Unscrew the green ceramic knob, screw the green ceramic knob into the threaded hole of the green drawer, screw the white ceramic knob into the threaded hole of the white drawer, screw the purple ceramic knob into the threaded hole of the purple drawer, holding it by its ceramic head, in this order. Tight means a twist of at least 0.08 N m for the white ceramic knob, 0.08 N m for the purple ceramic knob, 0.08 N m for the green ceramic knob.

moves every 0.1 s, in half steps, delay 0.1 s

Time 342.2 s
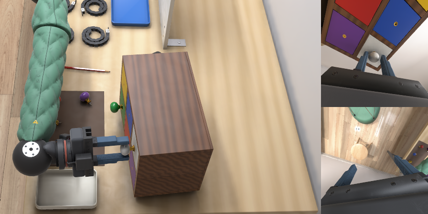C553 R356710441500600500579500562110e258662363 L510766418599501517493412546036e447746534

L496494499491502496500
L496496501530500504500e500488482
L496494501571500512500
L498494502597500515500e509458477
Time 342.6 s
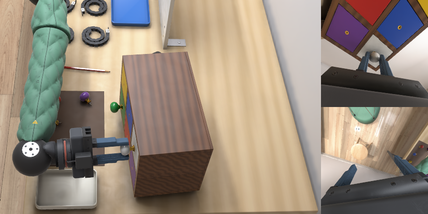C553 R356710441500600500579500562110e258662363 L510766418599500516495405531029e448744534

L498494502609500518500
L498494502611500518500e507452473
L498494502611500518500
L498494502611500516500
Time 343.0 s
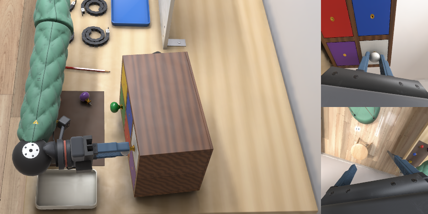C553 R356710441500600500579500562110e258662363 L510766418599501516508412454029e450732532

L498494500611500516500e502454470
L498494500611500518500
L498494500609500518500
L498494502609502518500e498456469
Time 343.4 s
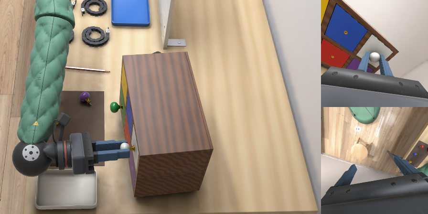C553 R356710441500600500579500562110e258662363 L510766418599500517516474405029e452722529

L498494502611502518500
L498494502609500518500
L498494500611500516500e491456455
L498494500611500518500
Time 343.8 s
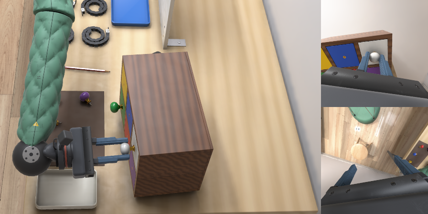C553 R356710441500600500579500562110e258662363 L510766418599500516514553416029e452710524

L498494500611500518500
L498494502611500518500
Re502510498 L498494502609502518500e485458454
L498494502593500515510
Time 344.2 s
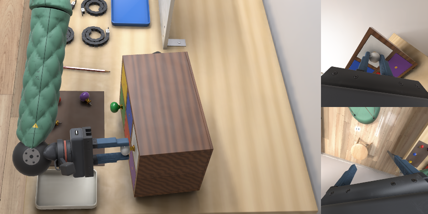C553 R356710441500600500579500562110e258662363 L511766418599501516502598481029e450699518

L498494502518500502507
L498494502437500489500
L500494502396500481500
L500494502388500480500e502564511
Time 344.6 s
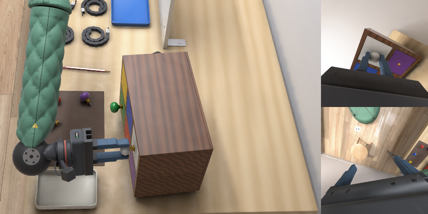C553 R356710441500600500579500562110e258662363 L511766418599500516506591459032e451703521

L498496502387500482500
L496498499385500481500
L496498499388500480500e495566503
L498496502390500480500
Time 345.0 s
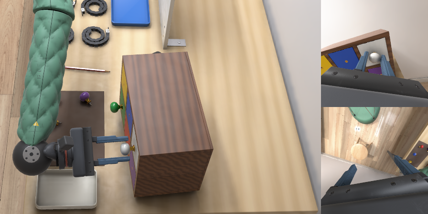C553 R356710441500600500579500562110e258662363 L511766418599500516515530406036e452714526

L496496501387500482500
L496496501387500482500
L496496501388500480500e489560502
L498496502388500480500
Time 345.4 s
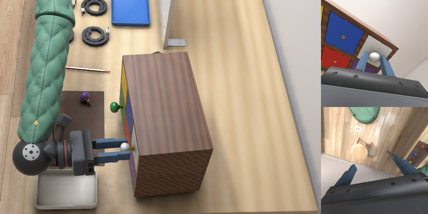C553 R356710441500600500579500562110e258662363 L511766418599501516514450415036e451725530

L496496499388500480500
L496496501388500480500e485560495
L496496501392500480500
L498496500389500482500
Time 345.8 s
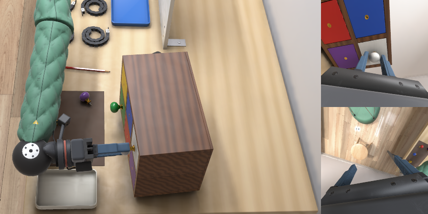C553 R356710441500600500579500562110e258662363 L510766418599500516503402480036e450737533

L498498500389500482500e479556492
L496496501394500481500
L496494501415500485500
L496496501445500491490
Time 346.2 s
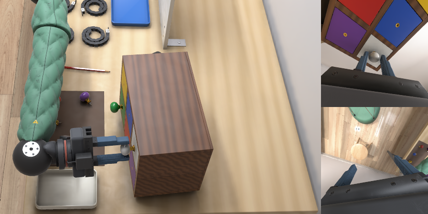C553 R356710441500600500579500562110e258662363 L511766418599500517492412546036e447744534

L496496499490500498500
L496496499532500504500e502484482
L498494500571500510500
L498494500597500513500
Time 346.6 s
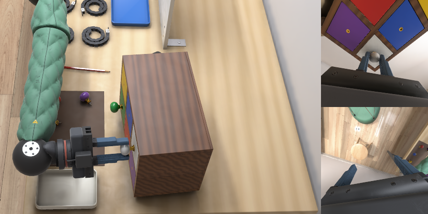C553 R356710441500600500579500562110e258662363 L511766418599501517494407536029e447744534

L498494500609500516500e509452477
L498494500611500518500
L498494500611500518500
L498494500613500518500e504456472
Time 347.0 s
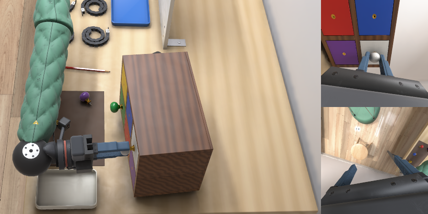C553 R356710441500600500579500562110e258662363 L510766418599500517507410457029e450733532

L498494500611500518500
L498494500613502518500e502452468
L498494500611502518500
L498494500613502518500
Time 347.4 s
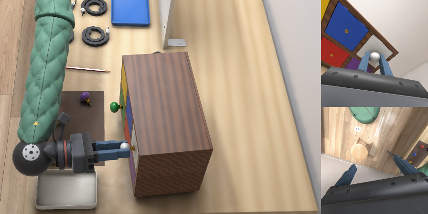C553 R356710441500600500579500562110e258662363 L511766418599501517516470406029e452722529

L498494500615502517500e497452465
L498494500613502517500
L498494500611500518500
L498494500613500518500e490452459
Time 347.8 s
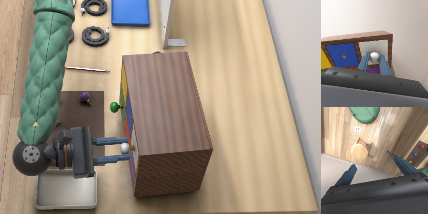C553 R356710441500600500579500562110e258662363 L511766418599500516514551415029e452711524

L498494500613500518500
L498494500611500518500
L498494500611500518500
Re504510499 L498494500603500516500e483462454
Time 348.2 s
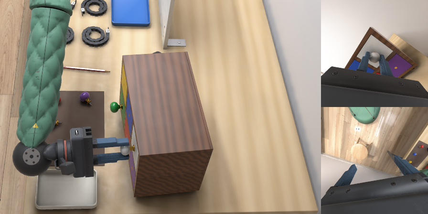C553 R356710441500600500579500562110e258662363 L511766418599500516503598480029e450700519

L498494502567500511500
hold
hold
hold
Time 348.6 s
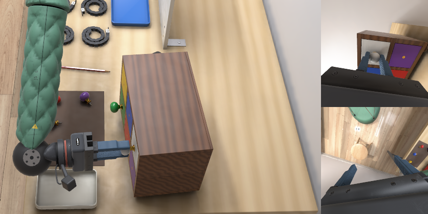C553 R356710441500600500579500562110e258662363 L511766418599501516498599510029e449695516

L498494500457500491510
L498494500411500484507
L498494502393500483500
L498496502389500482500e502562509
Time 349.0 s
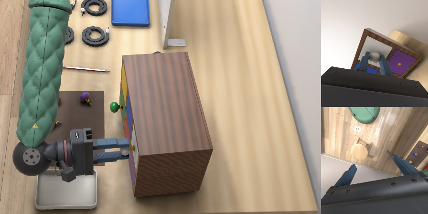C553 R356710441500600500579500562110e258662363 L511765418599501516506592460036e451702521

L498498502392500480500
L498496500392500480500
L498496500390500480500
L498498502392500480500e495562507
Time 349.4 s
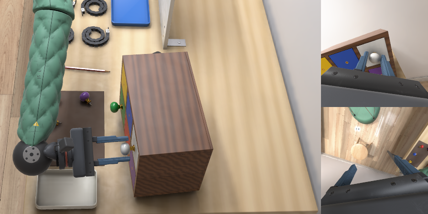C553 R356710441500600500579500562110e258662363 L511766418599500516515534407036e452713526

L497498504392500480500
L496496501392500480500
L494496501393500483500e490558498
L496496501391500482500
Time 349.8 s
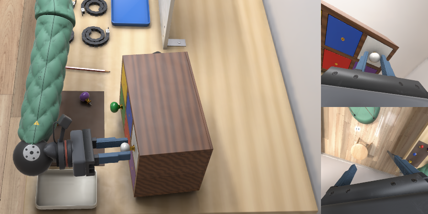C553 R356710441500600500579500562110e258662363 L511766418599501516515456412036e452724530

L496494501392500480500
L498496502394500481500e486558497
L498496500392500480500
L496496499392500480500
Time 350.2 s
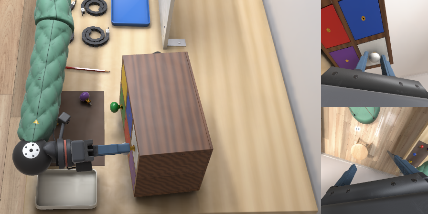C553 R356710441500600500579500562110e258662363 L511766418599500516505404471036e450735533

L496496501392500480500e481554492
L496496501396500481500
L496494501419500486500
L496498501447500491488
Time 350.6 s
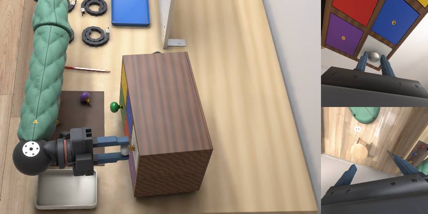C553 R356710441500600500579500562110e258662363 L510766418599500517493409542036e447745535

L498494500490500498500
L496496499530500504500e500486482
L498494502569500510500
L498494502595500515500
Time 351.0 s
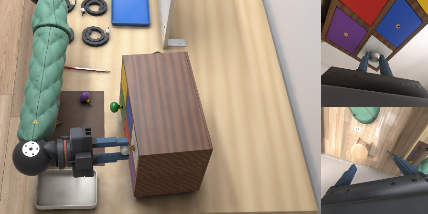C553 R356710441500600500579500562110e258662363 L510766418599500516496404527028e448743534

L498494502609500518495e509456475
L498494500609500518500
L498494500607500515500
L498494500609502516500e504454472
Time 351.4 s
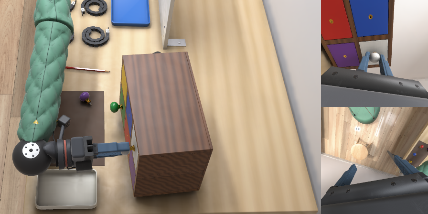C553 R356710441500600500579500562110e258662363 L510766418599500517509414450028e450733532

L498494502607502517500
L498496502607500517500
L498496502611500516500e498458467
L498496502607502515500
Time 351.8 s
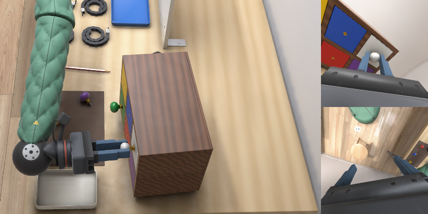C553 R356710441500600500579500562110e258662363 L510766418599500517516477404028e452722529

L498496502609500518500e496454460
L498496502609500518500
L498496502609500518500
L498496502609500518500
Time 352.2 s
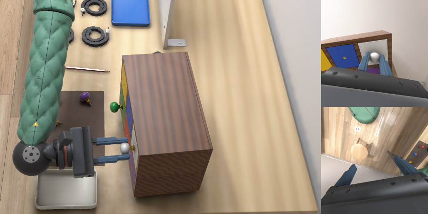C553 R356710441500600500579500562110e258662363 L511766418599500516514546413028e452713525

L498496502607500517500e488460457
L498496502609500518500
L498496502607500517500
Re501510496 L498494502599500516500e483464454
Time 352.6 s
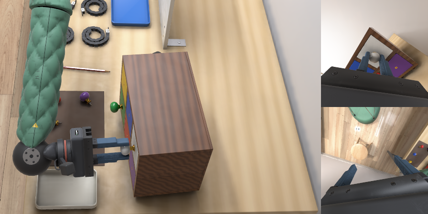C553 R356710441500600500579500562110e258662363 L511766418599500516503598482028e450699519

L498494502563498511500
hold
hold
L497494504
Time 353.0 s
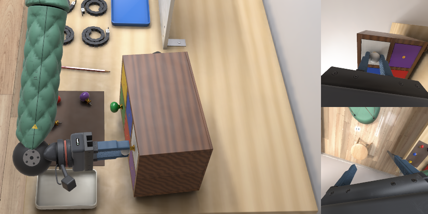C553 R356710441500600500579500562110e258662363 L511766418599501516498599510028e449695516

L497494504492500498510
L498494502451500490508
L498494502407500484500
L497496504385500481500
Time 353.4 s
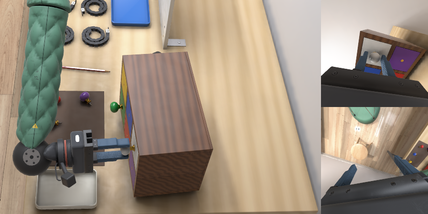C553 R356710441500600500579500562110e258662363 L511766418599500516503597477036e451700519

L498496502382500480500e502568509
L498498500382500478500
L496496497384500479500
L496498499382500480500
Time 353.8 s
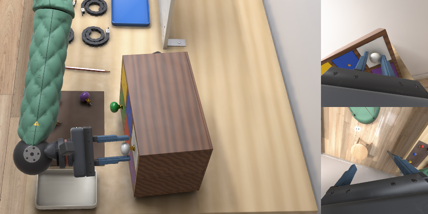C553 R356710441500600500579500562110e258662363 L511766418599501516515543411036e452712525

L496494501384500479500e493564503
L496496501382500478500
L496496499380500478500
L498498502384500481500e488566498
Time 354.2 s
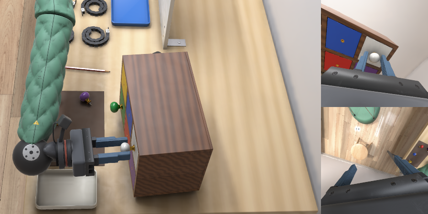C553 R356710441500600500579500562110e258662363 L511766418599500516515458410036e452724530

L498496502384500481500
L496494501382500478500e486558499
L496496499384500479500
L496496499384500479500
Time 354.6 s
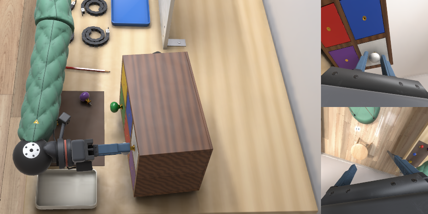C553 R356710441500600500579500562110e258662363 L511766418599500516505403474036e450736533

L496498501382500480500e479562494
L496496499384500481500
L498494500386500479500
L496498501414500483500e482542488
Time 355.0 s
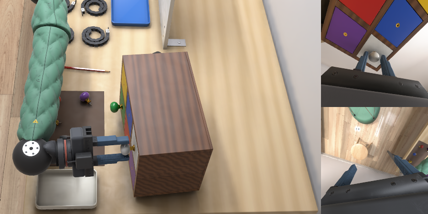C553 R356710441500600500579500562110e258662363 L511766418599501517491418557036e446748535

L496496501445500489487
L496494499488500498500
L496496499532500504500
L498494502575500511500
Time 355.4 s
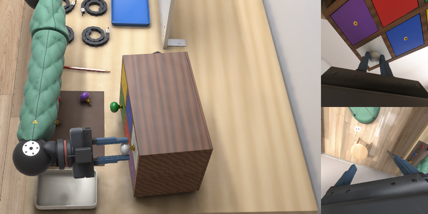C553 R356710441500600500579500562110e258662363 L511766418599500517489427567029e446749535

L498494502603500516500e510458480
L498494502615500519494
L498494500618500520500e511446476
L498494502618500520500
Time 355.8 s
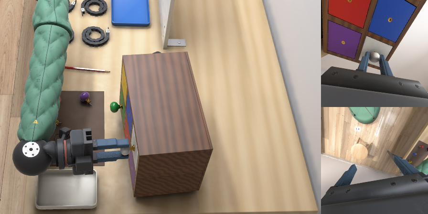C553 R356710441500600500579500562110e258662363 L511766418599500516501400494029e449738533

L498494502621500518500
L498494502623500518504e504450468
L498494500621500518500
L498494500618500520500
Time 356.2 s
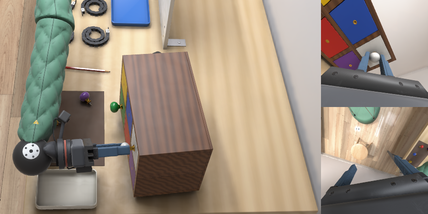C553 R356710441500600500579500562110e258662363 L511766418599500516513441420029e451727531

L498494502620500520500e499452463
L498494502618500520500
L498494500621500518500
L498496502616500519500e493452456
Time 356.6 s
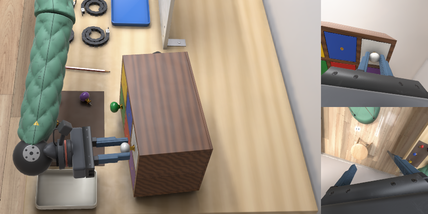C553 R356710441500600500579500562110e258662363 L511766418599500516516515402029e452717528

L498496502616500519500
L498494500620500520500
L498496502622500520500
Re501510496 L498494500618500522500e484456450
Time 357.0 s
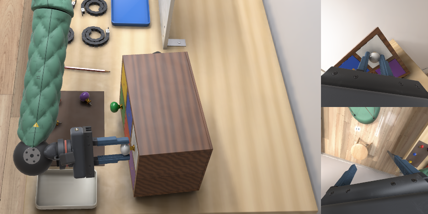C553 R356710441500600500579500562110e258662363 L511766418599499516507591458030e451703521

L498496502610498520500
L498496502569498512500
L496494501526500503500
hold
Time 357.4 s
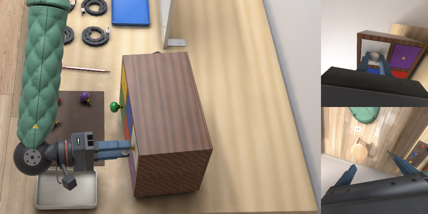C553 R356710441500600500579500562110e258662363 L511766418599500516498600510028e449695516

L498494502
L496494501500500500520
hold
hold
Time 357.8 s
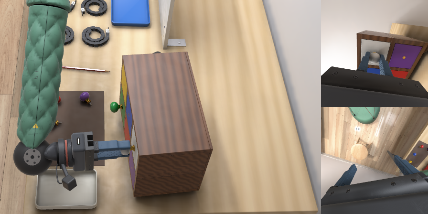C553 R356710441500600500579500562110e258662363 L511766418599501516498600510044e449695516

hold
L491498502
L462500507
L427502516
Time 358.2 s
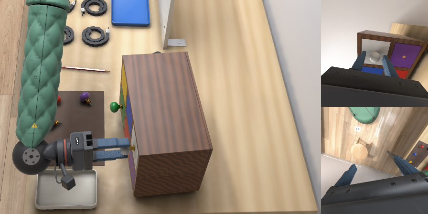C553 R356710441500600500579500562110e258662363 L508766419599501516498599510048e450695517

L413508540489506506500
L418514565475512515500e523504570
L430522586461516523500e530506606
L441526592453518529500
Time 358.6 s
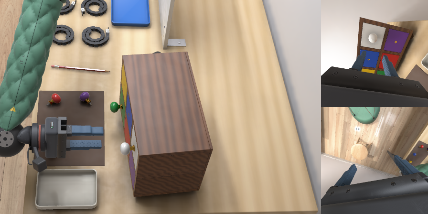C553 R356710441500600500579500562110e258662363 L491770431599512507488599494048e454694533

L450530596448516535500
L456530597447514538500
L462532600447512542500
L464534599446510546500e494524672
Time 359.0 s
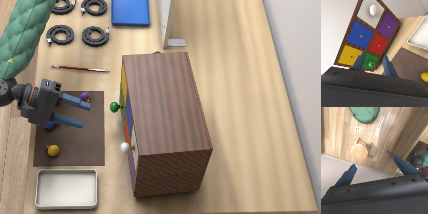C553 R356710441500600500579500562110e258662363 L482777451592538487460583462048e458699568

L467534602447506551500e481518676
L470534600450504555500
L474538601451500560500
L478542602453498562500
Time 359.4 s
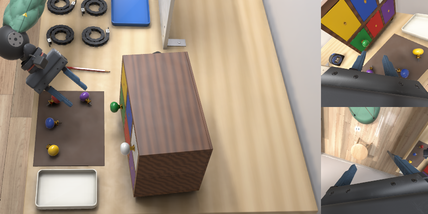C553 R356710441500600500579500562110e258662363 L475785472571562466434543439048e451702606

L486548589457496561500
L493554574466496556500
L500534541481498535500
L501512516491500515500
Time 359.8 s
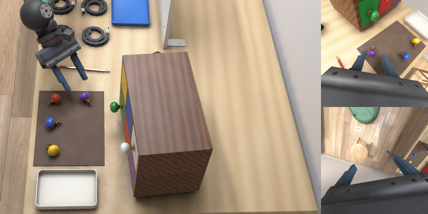C553 R356710441500600500579500562110e257663363 L474795487547574452427501431048e441704629

R496498497
hold
L498498500
R495496503 L510514492502498500500
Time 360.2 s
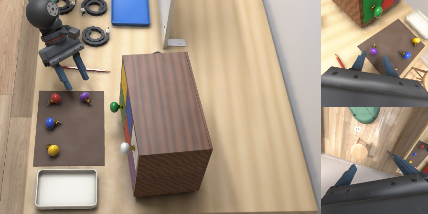C553 R356710441500600500579500562110e257663363 L474795487546574451427500431048e440704630

L522532484
L523536478500498500500
L518528483
L511516488
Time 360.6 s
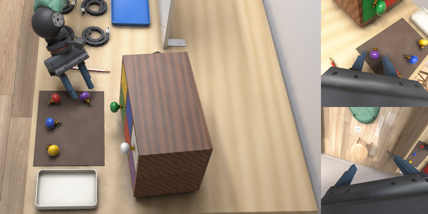C553 R357710441500600500579500562110e258663363 L479803483546574452428500430048e444706623

R495496503 L505508493e514498470
L501502496
hold
hold
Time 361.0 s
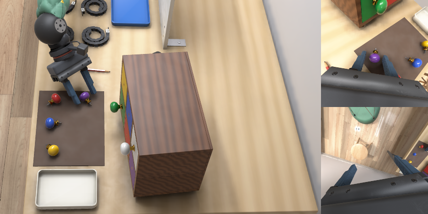C553 R356710441500600500579500562110e258663363 L480804482547574452428500430048e445705621

L498496500500500500474
hold
hold
hold
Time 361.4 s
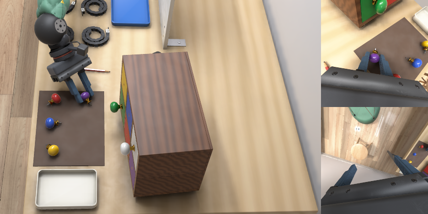C553 R356710441500600500579500562110e258663363 L480804482546574452428500430028e445705621

hold
L498496502500500500493
L498496502500500500504
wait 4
L498484502
L499470496500498498500
L503452474496488499500
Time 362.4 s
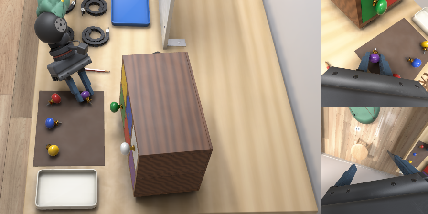C553 R356710441500600500579500562110e258663363 L480802482547574452429500430028e445705622

L511444447490474500500
R496498497 L517452424486462499500
L521464406480452498500
L524476401476450495500e541514365
